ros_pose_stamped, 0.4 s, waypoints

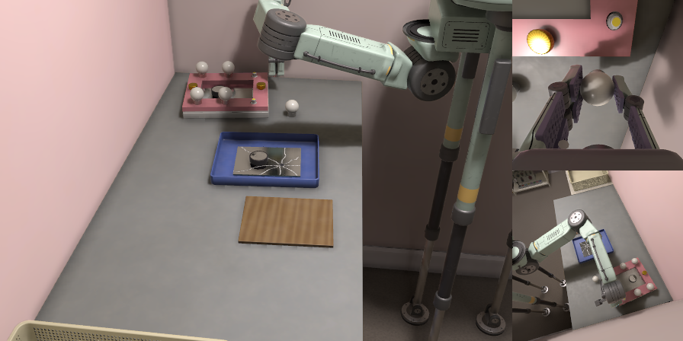R 617 -293 79, -1 0 -100, 13 -99 0, 36. Base. Camera 433 1373 860, 12 -81 -57, -99 -14 -2
pose: {position: {x: 0.6173, y: -0.2926, z: 0.0793}, orientation: {x: -0.998, y: -0.063, z: 0.003, w: 0.001}}
gripper: {position: 0.0355}
base: {forward: 0.0000, left: 0.0000, turn_left: 0.000}

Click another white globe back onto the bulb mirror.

pose: {position: {x: 0.6802, y: -0.3025, z: 0.0949}, orientation: {x: -0.998, y: -0.063, z: 0.000, w: 0.001}}
gripper: {position: 0.0261}
base: {forward: -0.0001, left: 0.0000, turn_left: 0.000}
